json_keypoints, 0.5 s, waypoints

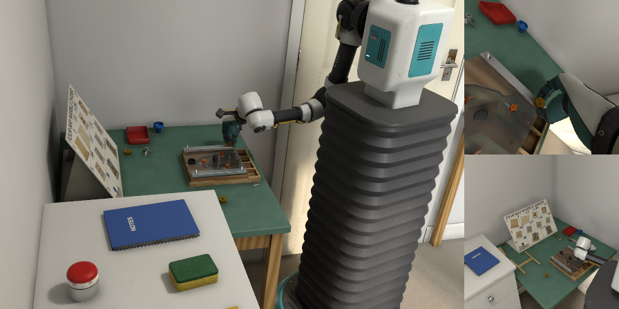R 323 -390 61, -1 0 -100, -4 -100 0, 17, tips 8 30 123, 20 62 125, 5 62 125, -10 43 56, -22 42 51. Base. Camera 1177 1113 978, -44 -76 -49, -88 47 6
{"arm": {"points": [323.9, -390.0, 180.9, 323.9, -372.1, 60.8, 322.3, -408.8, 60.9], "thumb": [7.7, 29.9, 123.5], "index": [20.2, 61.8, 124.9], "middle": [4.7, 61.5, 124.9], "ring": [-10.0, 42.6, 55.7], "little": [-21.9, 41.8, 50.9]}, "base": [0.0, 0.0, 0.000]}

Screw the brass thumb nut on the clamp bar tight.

{"arm": {"points": [322.0, -388.9, 182.3, 307.4, -367.1, 62.2, 336.7, -411.1, 62.3], "thumb": [12.6, 23.2, 123.6], "index": [21.1, 72.4, 125.2], "middle": [5.2, 69.6, 125.2], "ring": [-10.0, 40.9, 61.3], "little": [-21.4, 39.7, 54.5]}, "base": [0.0, 0.1, 0.000]}
